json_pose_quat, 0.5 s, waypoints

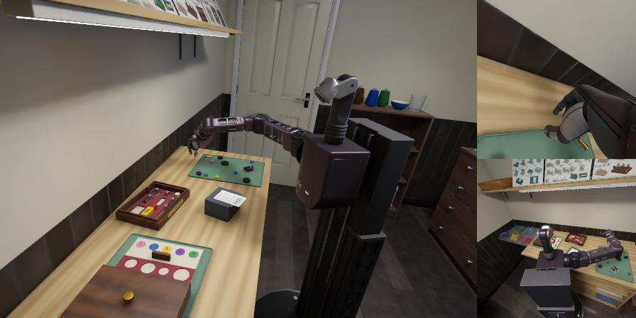R 461 -596 88, 0 1 -100, 54 -84 -1, 12, tips 13 22 104, 13 57 105, 5 36 62, -8 33 55, -18 33 50. Base. Camera 566 743 669, -24 -88 -41, -97 22 8
{"arm": {"position": [0.461, -0.596, 0.088], "rotation": [0.005, -0.959, -0.282, 0.000], "gripper": 0.012, "thumb": [0.013, 0.022, 0.104], "index": [0.013, 0.057, 0.105], "middle": [0.005, 0.036, 0.062], "ring": [-0.008, 0.033, 0.055], "little": [-0.018, 0.033, 0.050]}, "base": [0.000, 0.000, 0.000]}

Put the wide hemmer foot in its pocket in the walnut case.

{"arm": {"position": [0.385, -0.709, 0.075], "rotation": [0.001, -0.981, -0.192, -0.001], "gripper": 0.011, "index": [0.012, 0.057, 0.105], "middle": [0.005, 0.036, 0.063]}}
